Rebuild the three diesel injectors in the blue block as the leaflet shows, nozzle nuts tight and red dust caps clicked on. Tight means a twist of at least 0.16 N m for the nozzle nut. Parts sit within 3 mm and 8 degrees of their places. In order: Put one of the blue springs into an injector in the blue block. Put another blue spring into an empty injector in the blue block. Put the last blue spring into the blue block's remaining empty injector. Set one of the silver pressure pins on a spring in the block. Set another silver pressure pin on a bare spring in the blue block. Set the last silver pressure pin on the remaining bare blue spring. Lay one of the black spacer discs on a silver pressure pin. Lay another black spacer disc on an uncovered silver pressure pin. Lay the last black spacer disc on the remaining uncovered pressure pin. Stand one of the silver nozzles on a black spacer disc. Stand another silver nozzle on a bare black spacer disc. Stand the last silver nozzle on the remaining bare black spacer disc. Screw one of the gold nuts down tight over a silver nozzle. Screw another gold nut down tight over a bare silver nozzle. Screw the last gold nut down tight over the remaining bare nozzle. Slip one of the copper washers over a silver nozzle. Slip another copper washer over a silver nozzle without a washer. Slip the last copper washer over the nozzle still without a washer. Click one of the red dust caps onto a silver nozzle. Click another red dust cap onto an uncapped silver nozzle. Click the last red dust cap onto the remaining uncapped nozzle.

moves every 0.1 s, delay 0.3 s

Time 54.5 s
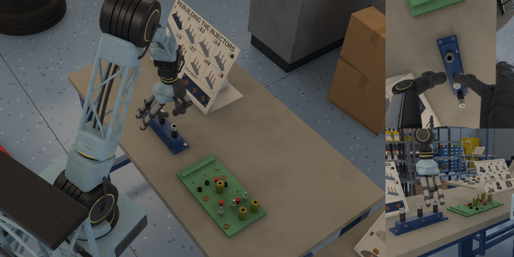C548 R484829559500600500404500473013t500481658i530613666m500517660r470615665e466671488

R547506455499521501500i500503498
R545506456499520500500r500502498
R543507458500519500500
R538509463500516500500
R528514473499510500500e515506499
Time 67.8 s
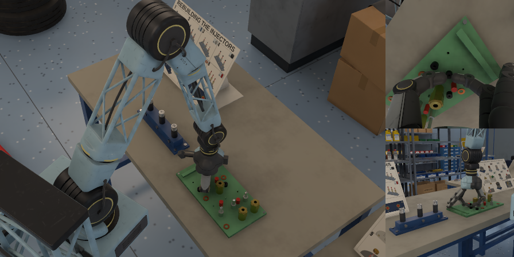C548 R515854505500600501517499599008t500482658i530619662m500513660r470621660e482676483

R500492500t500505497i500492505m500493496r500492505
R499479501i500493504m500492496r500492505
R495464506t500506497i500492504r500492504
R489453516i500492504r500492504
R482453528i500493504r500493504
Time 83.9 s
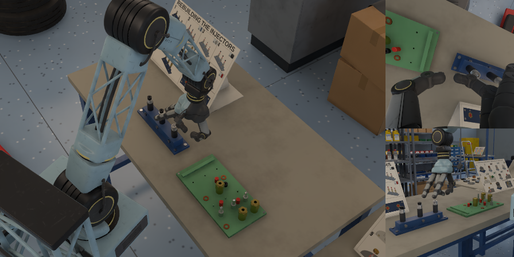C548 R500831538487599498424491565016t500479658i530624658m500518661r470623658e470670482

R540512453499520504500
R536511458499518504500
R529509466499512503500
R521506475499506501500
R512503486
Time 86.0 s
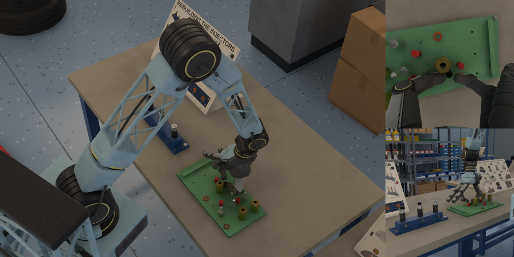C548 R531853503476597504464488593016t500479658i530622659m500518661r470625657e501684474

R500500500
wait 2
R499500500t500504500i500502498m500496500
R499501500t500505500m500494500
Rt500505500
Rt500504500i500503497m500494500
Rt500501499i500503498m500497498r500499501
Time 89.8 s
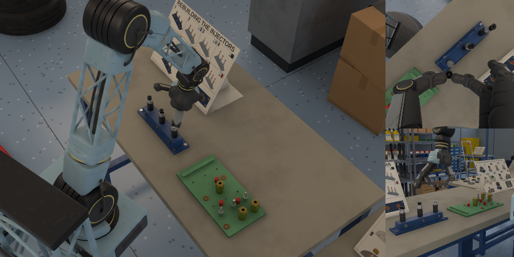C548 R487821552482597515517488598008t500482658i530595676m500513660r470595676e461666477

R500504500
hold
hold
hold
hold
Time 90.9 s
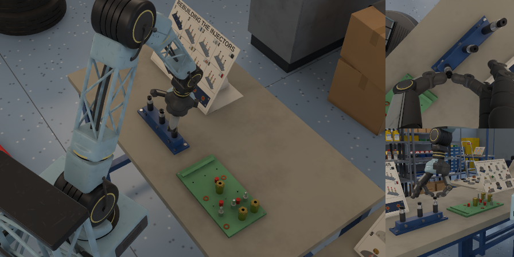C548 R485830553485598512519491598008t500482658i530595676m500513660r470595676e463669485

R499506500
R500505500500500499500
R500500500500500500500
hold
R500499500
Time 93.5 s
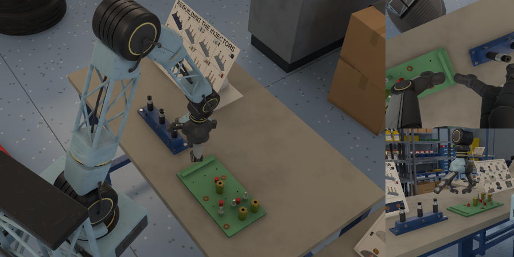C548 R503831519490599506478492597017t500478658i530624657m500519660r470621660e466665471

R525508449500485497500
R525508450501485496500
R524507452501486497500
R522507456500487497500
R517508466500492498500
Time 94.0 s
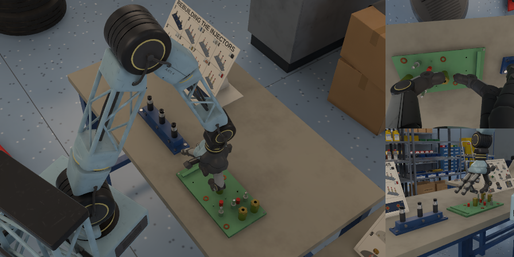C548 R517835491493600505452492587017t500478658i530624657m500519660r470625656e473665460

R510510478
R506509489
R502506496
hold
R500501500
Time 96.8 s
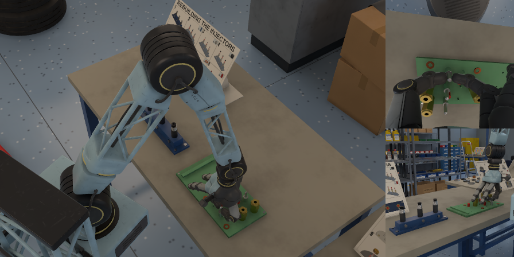C548 R526849473496600506439493579009t500482658i530624657m500515660r470625656e491672452

Rt500502498i500496504m500495496r500493506
Ri500493506r500493506
Rt500504498i500493506m500495498r500492506
Ri500492506r500492506
Ri500492506r500492506
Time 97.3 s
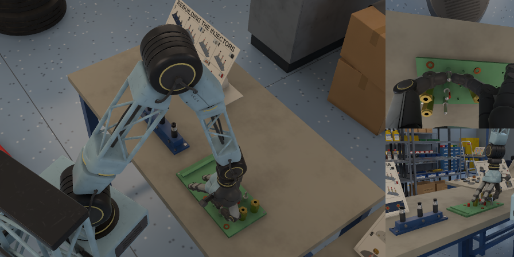C548 R526849473496600506439493579005t500483658i530622659m500512659r470621660e491672452

R500497500i500492506r500492505
R499485500i500492505r500492505
R497471503i500492505r500492505
R491460516i500493504r500492505
R484457530499499500500i500493504r500492505
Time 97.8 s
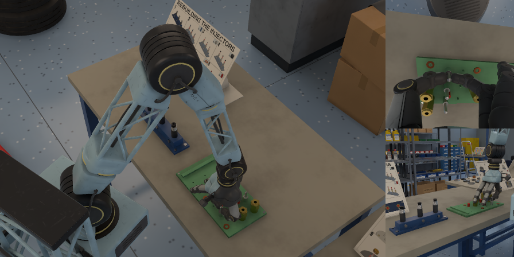C548 R526848473496600506439493579005t500483657i530610668m500512660r470609669e490672452

R476466544499499500500
R471478552
R469488555i500497501r500499500
R469492556
R467494557i500497501
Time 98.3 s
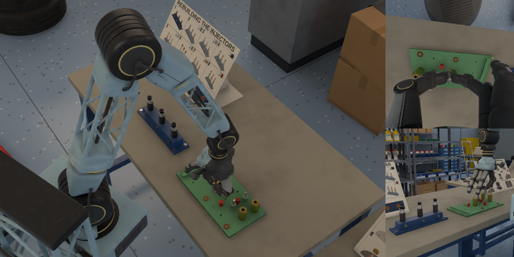C548 R518829487497600505438494578005t500484657i530600674m500512660r470598675e469663453

R468494557i500497501r500498500
R468494556
R468494556500500500500
R468495556e493504525
R468494557
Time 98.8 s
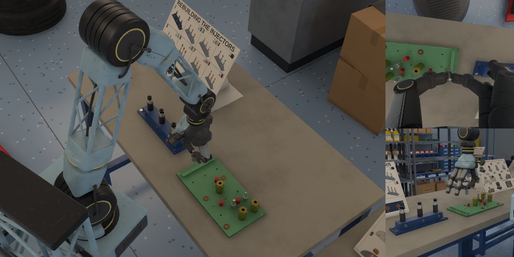C548 R503825513497600504438495579005t500484657i530596676m500512660r470597675e461661461

R468494557
R468494556
R469494556
R468493556
R468493556
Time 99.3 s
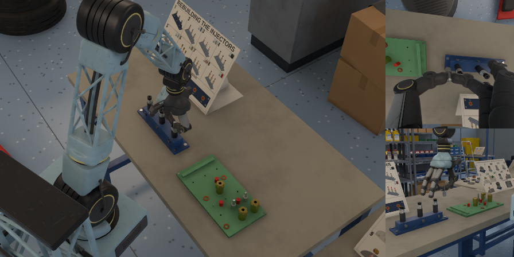C548 R486822543497600504438495579005t500484657i530595676m500512660r470595676e457664474

R469494555
R470495552500500500500
R473496547
R480502535
R488508522
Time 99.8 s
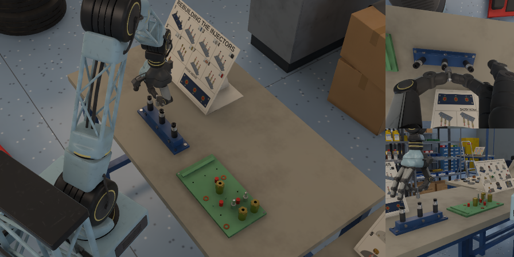C548 R467819575496600504438495579005t500484657i530595676m500512660r470595676e455669489

R495509510
R499507503
R500503500
hold
R500500499
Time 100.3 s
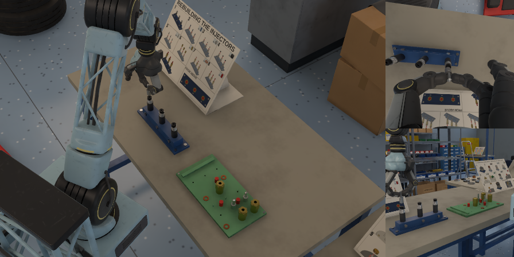C548 R459821589497600503439495579005t500484657i530595676m500512660r470595676e454674501

hold
hold
hold
R500501500501500501500
R501503500503500502500
R501504499504500502500
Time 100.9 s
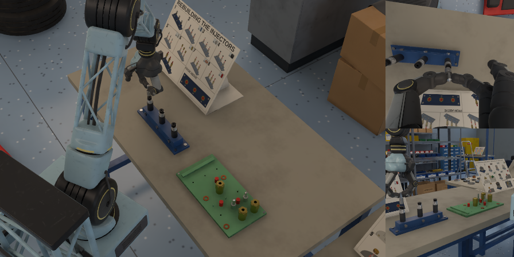C548 R459821589496600504438495579005t500484657i530595676m500512660r470595676e454674501

R500504499
R500504500
R500505500
R500505500
R500505499
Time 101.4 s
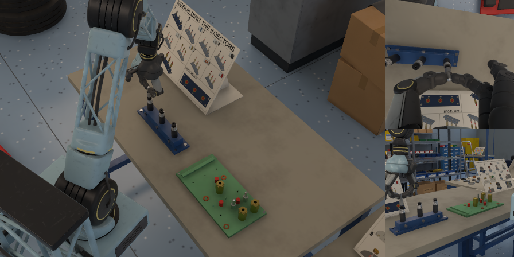C548 R459823589494600508439490578005t500484657i530595676m500512660r470595676e456674500

hold
R500499500
hold
R500500500
hold
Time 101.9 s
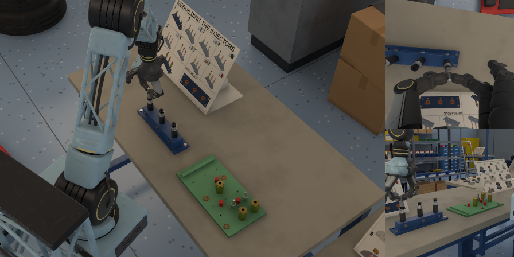C548 R460825589494600508439490578004t500484657i530595676m500512660r470595676e456675501

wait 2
Rr500499501
R500500500500501500500t500501500m500498499r500499500
R500500500500502500500t500499500m500501500r500500499
Rr500501500
R500500500500502500500t500499500m500501500r500501500
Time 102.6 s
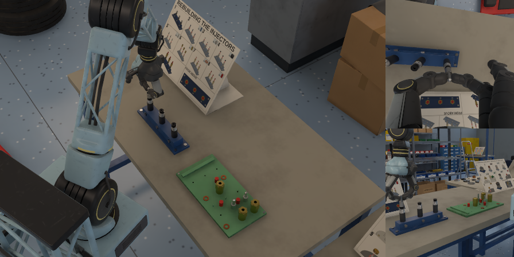C548 R460825589494600508439490578005t500484657i530595676m500512660r470595676e456675501

R500498500t500499500m500501500
R500486499t500497500m500503500
R502472497t500495500m500504500
R507458490500502500500t500496500i500504498m500504500r500504498
R514453481499503501500t500498500i500515492m500503500r500515492
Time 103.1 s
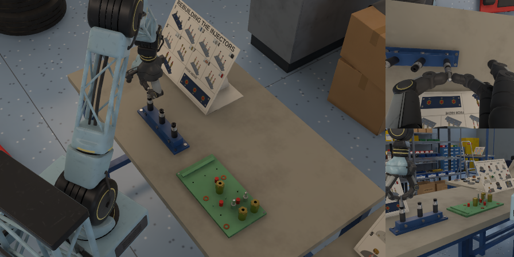C548 R460825589494600508441490580008t500482657i530595676m500514660r470596676e456675501

R522463468499507501500i500520488r500520488
R530478457499510500500i500519488r500519488
R534494452499512500500i500515489r500514490
R535505451499512500500r500509493
R535514451499513500500t500501501i500506495r500505495
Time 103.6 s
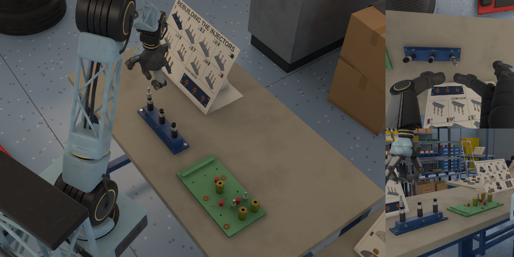C548 R465806581495600508445490583017t500478657i530608669m500518660r470608669e452666485

R534517452499513500500r500503497
R534518452499512499500
R533520453499512499500i500501499
R533520453499512499500
R533520453499512500500r500501500
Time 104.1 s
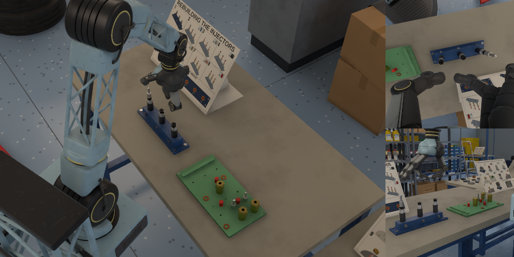C548 R483809556496600509466490593016t500479658i530623658m500519660r470623658e452662472

R533519453499512500500
R533520453499512499500
R533520453499512499500
R533520452498512499500
R534520453498512500500
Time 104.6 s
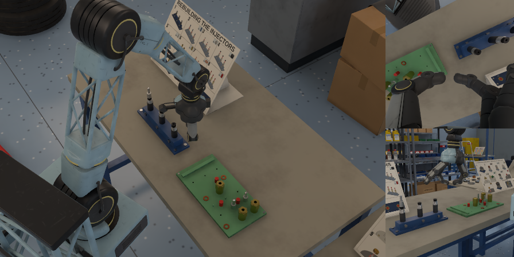C548 R501819531498600509487491599016t500479658i530624657m500519660r470625656e456661467

R533520453499513500500
R533520453499513499500
R533519454499512499500
R531518456499511499500
R529517460499510499500
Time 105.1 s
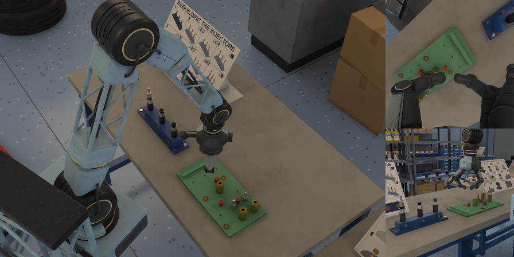C548 R519830506500600508509493599016t500479658i530624657m500519660r470625657e467664465

R522513468499507499500
R516509477
R509505487
R505503493500500500500
hold
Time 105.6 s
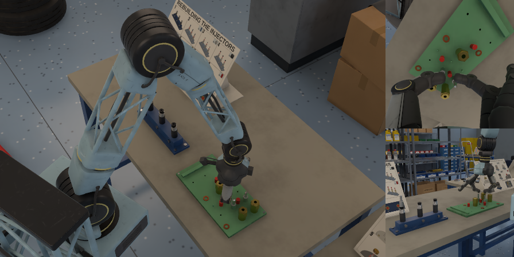C548 R534839484501600507528493596016t500479658i530624657m500519660r470625657e481669461

hold
hold
R500500500
hold
hold
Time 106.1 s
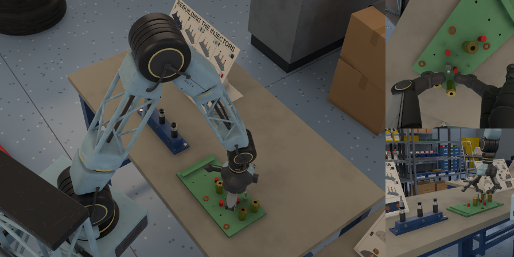C548 R537841480502600507528493596016t500479658i530624657m500519660r470625657e484670459

hold
R500507500
R500513500
R501516500
R500514500
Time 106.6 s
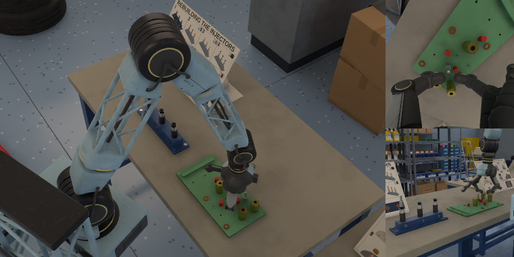C548 R537841480502600506528493596016t500479658i530624657m500519660r470625657e484670459

R499510500
R500507500500501499500
R500504499
hold
R500501500
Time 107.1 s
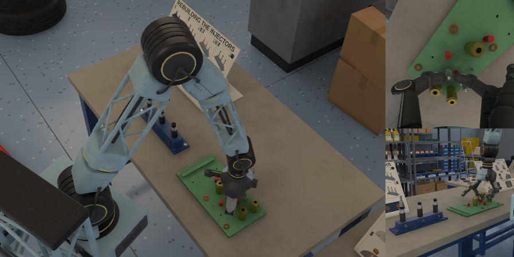C548 R537848481502600506528493596016t500479658i530624657m500519660r470625657e490673461

hold
R500500500
hold
hold
hold
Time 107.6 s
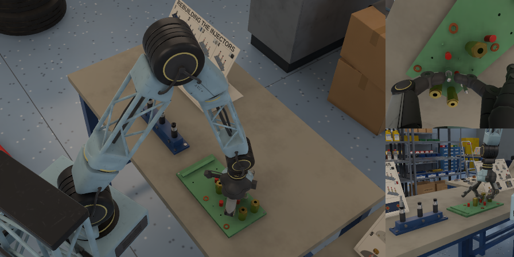C548 R537849480502600506529493595016t500479658i530624657m500519660r470625657e491674461

Rt500504500m500496500
Rt500505500m500495500
Rt500505500m500495500
Rt500504500m500495500
Rt500504500m500495500
Rt500500499i500500501m500498498
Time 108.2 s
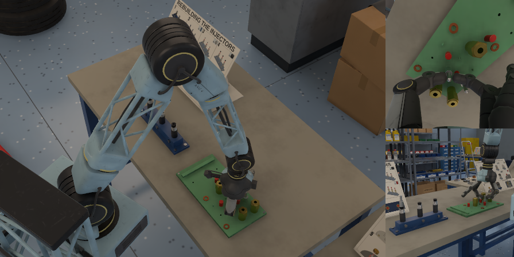C548 R537849480502600506529493595009t500482658i530624657m500515660r470625657e491674461

Rt500501498i500496504m500496497r500497503
Rt500502497i500493506m500494496r500492507
Rt500503498i500493506r500492507
Ri500492506r500491507
Ri500492506r500491507
Ri500492506r500493505
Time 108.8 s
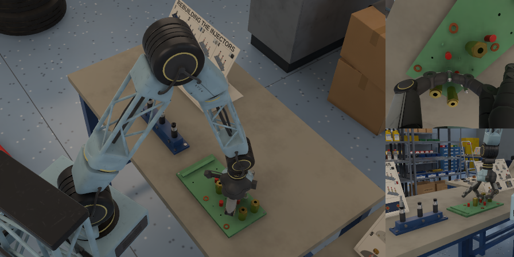C548 R537849480502600506529493595005t500484658i530621660m500512660r470622660e491674461

Ri500492505r500494504
R500493501i500492505r500497502
R499480501i500493504r500497502
R493468509i500493504r500497502
R483463523
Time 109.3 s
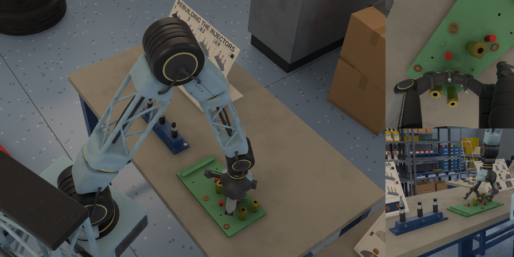C548 R537849480502600506529493595005t500484657i530609669m500512660r470609669e491674461

R475469536i500495502
R469479544
R467487547i500497501
R466490549i500497501
R466491548
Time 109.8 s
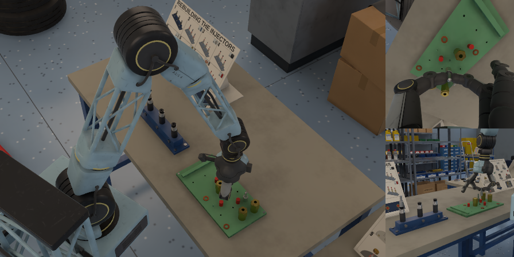C548 R531834489503600507529493595005t500484657i530599674m500512660r470606672e475666461

R466490548
R466490548
R466490548
R466491548
R466491548
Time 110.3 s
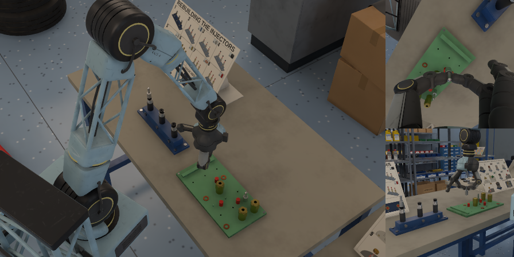C548 R513828514503600506529493595005t500484657i530595676m500512660r470605672e462663469

R467490549502499500500
R466490548e485502515
R466490548
R466491548
R467491546
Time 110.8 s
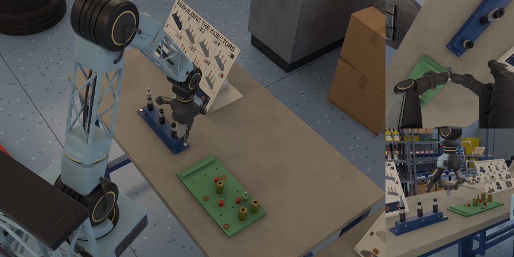C548 R497824537503600506529493595005t500484657i530595676m500512660r470605672e453663476

R469491543
R475496536
R483505525
R491509513
R497508505
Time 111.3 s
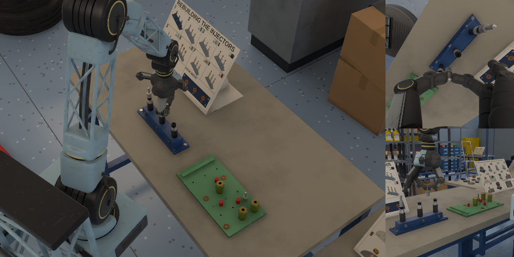C548 R479819562503600507529492596005t500484657i530595676m500512660r470605672e446665485

R500504500
R500502499
hold
R500500500
hold
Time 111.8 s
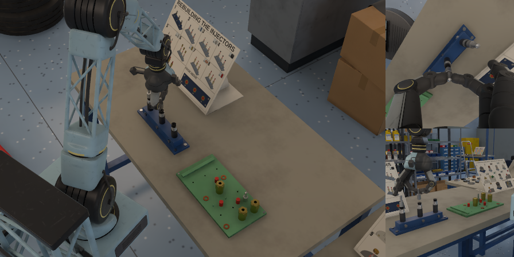C548 R472821571503600508528492596005t500484657i530595676m500512660r470605672e446668491

hold
hold
R500501500
R500503500
R500504500
R500504500
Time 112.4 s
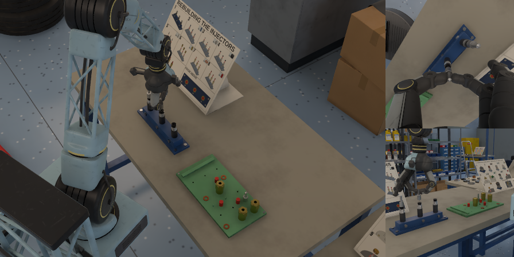C548 R472822571502600508528492596005t500484657i530595676m500512660r470605672e446668491

R500504499
R500505499
R500505500
R500505500
hold
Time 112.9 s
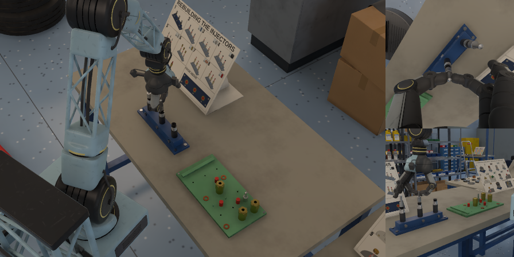C548 R472824571502600508528492596005t500484657i530595676m500512660r470605672e447669493

R500499500
hold
hold
hold
hold
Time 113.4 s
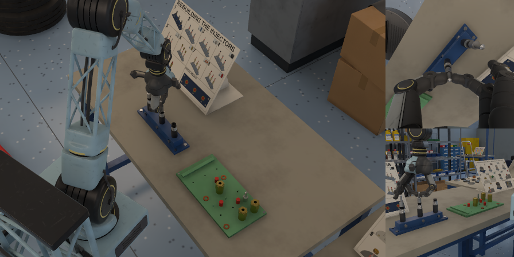C548 R472825571502600508528492596004t500484657i530595676m500512659r470605672e447669493

hold
R500500500500501500500m500496498
R500500500500502500500t500501500m500499500
Rt500499500m500501500
R500500500500502500500
Rt500499500
R501498499500501500500t500498500m500501500
R501487499500501500500t500496500m500503500
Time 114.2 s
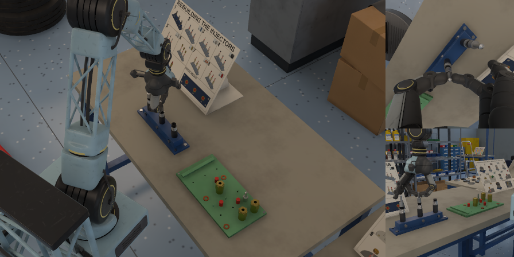C548 R472825571503600508530492595006t500483657i530595676m500513660r470605672e447669494

R503474496t500495500m500505500
R513467485500502500500t500497500i500505498r500503498
R525471472500504500500t500499500i500517491r500510493
R535486462500505500500i500520488r500510493
R538503457499505500500i500518488r500510492
